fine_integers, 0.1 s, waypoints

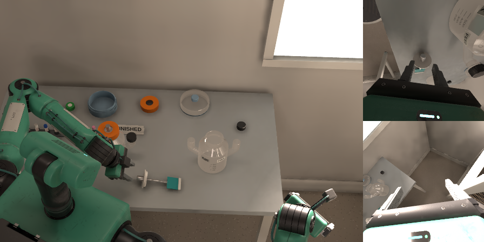R 382 -597 391, 67 -14 -73, -31 -94 -11, 110. L 417 30 99, 37 -27 -89, 90 35 27, 46. Base. Camera -417 -600 1641, 56 29 -77, 47 -88 1
38181,-59735,39092,28630,-5235,11439,11000,41655,3026,9931,15582,21642,-16,4562,0,0,0

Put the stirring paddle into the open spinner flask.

38199,-59772,39064,28619,-5228,11452,11000,42429,2208,7494,15528,21676,-43,3762,56,61,-7
